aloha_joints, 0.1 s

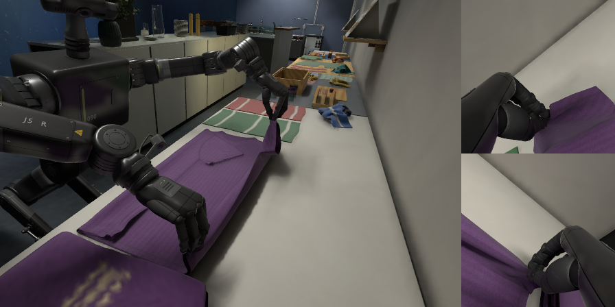R joints -42 125 39 112 44 -40 83, 598 -289 874, 27 -1 -96, 96 0 27, 0, tips 17 39 125, 22 53 126, 8 50 126, -13 47 122, -27 49 109. L joints 108 42 -80 92 64 -78 51, 636 194 972, 9 0 -100, -100 1 -9, 0, tips 13 -39 124, 22 -49 125, 5 -49 125, -12 -47 122, -28 -49 109. Torso joints 171. Base. Camera 769 -609 1249, -29 84 -47, 94 35 5
[1.885, 0.729, -1.392, 1.613, 1.111, -1.360, 0.886, 0.00, 0.013, -0.039, 0.124, 0.022, -0.049, 0.125, 0.005, -0.049, 0.125, -0.012, -0.047, 0.122, -0.028, -0.049, 0.109, -0.725, 2.183, 0.688, 1.948, 0.771, -0.705, 1.447, 0.00, 0.017, 0.039, 0.125, 0.022, 0.053, 0.126, 0.008, 0.050, 0.126, -0.013, 0.047, 0.122, -0.027, 0.049, 0.109, 0.171, 0.000, 0.000, 0.000]

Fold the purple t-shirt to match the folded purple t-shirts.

[1.903, 0.779, -1.389, 1.724, 1.130, -1.403, 0.937, 0.00, 0.019, -0.075, 0.106, 0.019, -0.028, 0.116, 0.004, -0.040, 0.120, -0.012, -0.047, 0.122, -0.028, -0.049, 0.109, -0.713, 2.145, 0.690, 2.002, 0.723, -0.738, 1.470, 0.00, 0.019, 0.075, 0.105, 0.019, 0.033, 0.117, 0.005, 0.038, 0.119, -0.013, 0.048, 0.122, -0.027, 0.049, 0.109, 0.170, 0.000, 0.000, 0.000]
